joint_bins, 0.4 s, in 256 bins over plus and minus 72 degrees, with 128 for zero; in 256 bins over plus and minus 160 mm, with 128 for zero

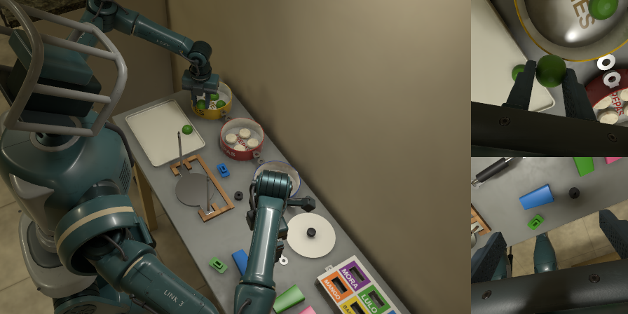R joints 99 67 -88 120 -82 97 -120, 380 -280 247, 1 0 -100, -12 -99 0, 110. L joints 92 56 -110 96 -90 72 93, 471 306 89, -1 -1 -100, 81 -59 0, 32. Torso joints 396. Base. Camera 63 -684 1214, 29 53 -80, 90 -44 4

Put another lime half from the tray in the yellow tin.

128 128 128 128 128 128 128 255 121 120 125 106 132 120 110 69 127 128 128 128
